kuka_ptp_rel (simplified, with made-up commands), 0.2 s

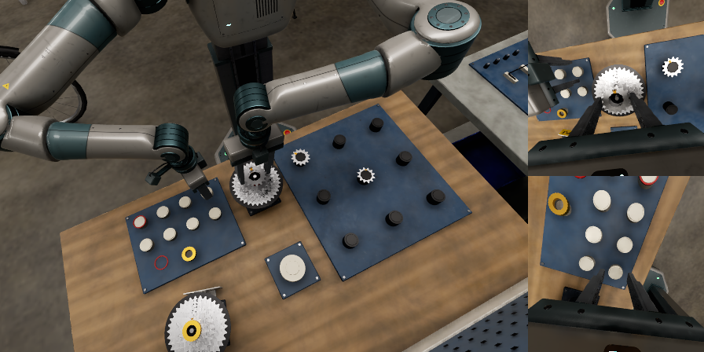R joints 74 61 -100 132 -113 78 150, 417 -292 51, 0 0 -100, -97 -26 0, 53. L joints 90 3 -99 103 -94 75 -73, 478 -134 152, 1 -10 -99, -10 99 -10, 65. Torso joints 811. Base. Camera 796 -178 799, -42 9 -90, 33 94 -6

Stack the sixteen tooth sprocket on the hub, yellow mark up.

R: PTP_REL {A1 -0.02, A2 0.08, A3 -0.01, A4 0.00, A5 -0.01, A6 -0.07, A7 -0.08}
L: PTP_REL {A1 -0.12, A2 -0.14, A3 -0.07, A4 -0.11, A5 -0.13, A6 -0.06, A7 -0.26}
L: GRIP(55.3)
